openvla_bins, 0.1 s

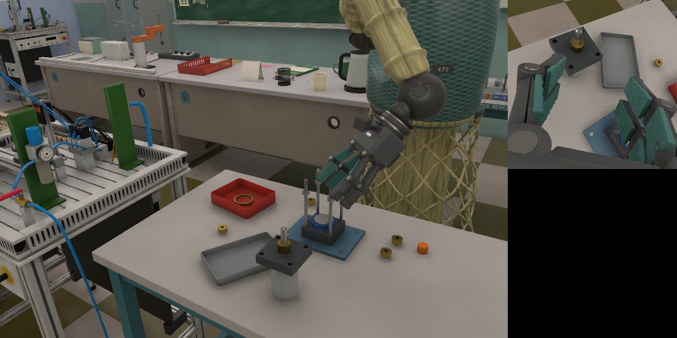R 161 36 837, -65 73 21, -19 -42 89, 68. Base. Camera 607, -5 -90 -43

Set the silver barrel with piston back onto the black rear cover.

120 142 124 129 132 119 144 128 128 128
